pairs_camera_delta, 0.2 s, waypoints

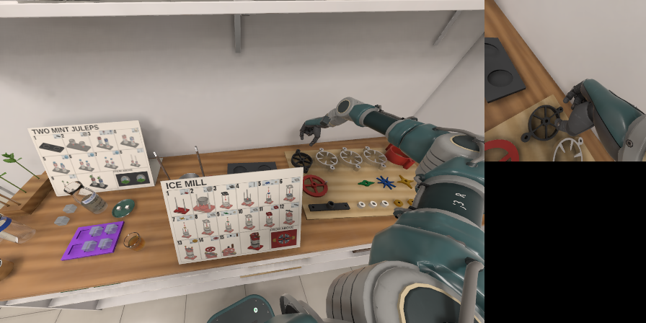R 302 -99 754, -4 72 69, -54 -60 59, 23, tips 15 20 124, 15 73 125, 6 44 74, -10 40 66, -22 39 60. Base. Head -23 46. Camera 631, 0 -69 -72

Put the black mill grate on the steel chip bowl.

position x=+6 y=+25 z=+27 rotation rx=+0.4 ry=+3.0 rz=+1.8 grip=+1 thumb thumb_x=+0 thumb_y=+0 thumb_z=+0 index index_x=+0 index_y=+0 index_z=+0 middle middle_x=+0 middle_y=+0 middle_z=-1 ring ring_x=+0 ring_y=+0 ring_z=-1 little little_x=+0 little_y=+0 little_z=+0 | base forward=-1 left=-1 turn_left=+0.0 | head pan=+0.2 tilt=+0.0
